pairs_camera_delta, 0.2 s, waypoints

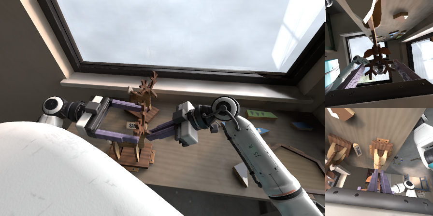R -39 96 480, -78 36 50, -11 71 -69, 8. L -75 49 438, 98 19 3, 12 -71 69, 109. Base. Head 35 46. Camera 589, 0 -69 -72

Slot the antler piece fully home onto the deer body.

R: position x=-1 y=-2 z=-2 rotation rx=+0.1 ry=+0.0 rz=-0.1 grip=-8 | L: position x=+0 y=+7 z=+8 rotation rx=+0.1 ry=-0.6 rz=-0.3 grip=-12 | base forward=+0 left=+0 turn_left=+0.0 | head pan=-0.3 tilt=+0.0
